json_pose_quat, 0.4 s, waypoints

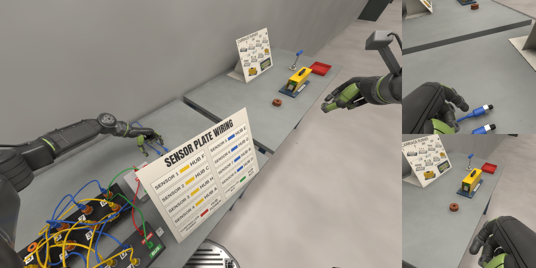R 466 -358 339, 29 36 -88, 77 -64 -1, 13, tips 18 27 106, 18 67 108, 6 43 75, -10 40 66, -21 39 59. L 528 216 44, -32 -34 -88, -75 66 1, 49, tips 15 -3 124, 15 -90 124, 7 -44 74, -10 -40 66, -21 -39 59. Base. Head 0 48. Camera 103 -1 619, 67 0 -75, 0 -100 0
{"right": {"position": [0.466, -0.358, 0.339], "rotation": [0.106, -0.879, -0.412, -0.215], "gripper": 0.013, "thumb": [0.018, 0.027, 0.106], "index": [0.018, 0.067, 0.108], "middle": [0.006, 0.043, 0.075], "ring": [-0.010, 0.040, 0.066], "little": [-0.021, 0.039, 0.059]}, "left": {"position": [0.528, 0.216, 0.044], "rotation": [0.222, 0.399, -0.885, 0.095], "gripper": 0.049, "thumb": [0.015, -0.003, 0.124], "index": [0.015, -0.090, 0.124], "middle": [0.007, -0.044, 0.074], "ring": [-0.010, -0.040, 0.066], "little": [-0.021, -0.039, 0.059]}, "base": [0.000, 0.000, 0.000], "head": [0.000, 0.839]}

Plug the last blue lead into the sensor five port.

{"right": {"position": [0.465, -0.357, 0.340], "index": [0.017, 0.067, 0.108], "little": [-0.022, 0.039, 0.059]}, "left": {"position": [0.500, 0.208, 0.017], "rotation": [0.221, 0.410, -0.879, 0.098], "index": [0.015, -0.090, 0.125], "ring": [-0.010, -0.040, 0.065], "little": [-0.022, -0.039, 0.059]}, "head": [-0.001, 0.837]}
